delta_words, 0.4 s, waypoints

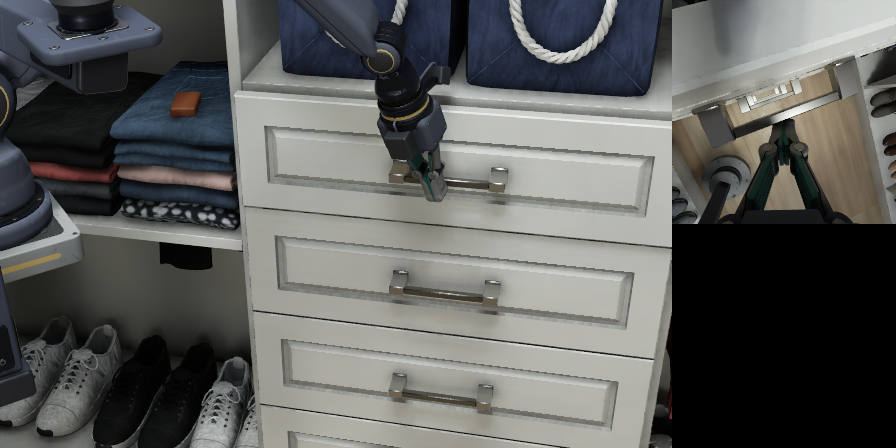R 119 613 1174, 31 93 19, 85 -18 -50, 0. Camera 1486, -1 49 87, 100 2 0

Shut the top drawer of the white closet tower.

R right 3 up 2 away 9 tipaway 1
